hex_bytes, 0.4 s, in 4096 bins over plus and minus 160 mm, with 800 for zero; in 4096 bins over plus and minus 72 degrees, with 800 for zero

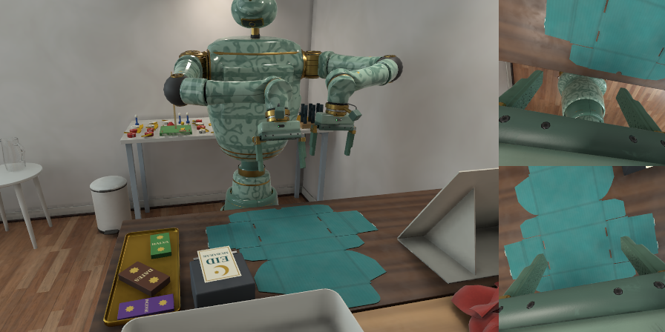R 90 308 852, 8 92 -38, -98 0 -21, 110. L 256 311 993, -7 100 -2, -98 -7 -20, 110. Base. Camera 518, 0 34 94, 100 0 0

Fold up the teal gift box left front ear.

75A7FD99E8008008000007F97E09A7800800800000800800800
